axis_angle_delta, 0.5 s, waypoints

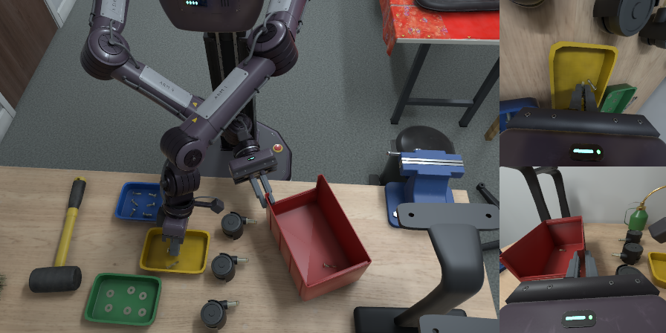R 599 182 100, 89 42 -18, 43 -90 -3, 9. L 706 -35 31, 41 -16 -90, 91 7 40, 5. Camera 1050 213 936, -54 -8 -83, -9 100 -4

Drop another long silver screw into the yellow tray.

right position: 0.0 0.0 0.0; rotation: -0.01 -0.30 0.95 0.7; gripper: 0.8
left position: 0.0 -0.1 0.1; gripper: 2.5
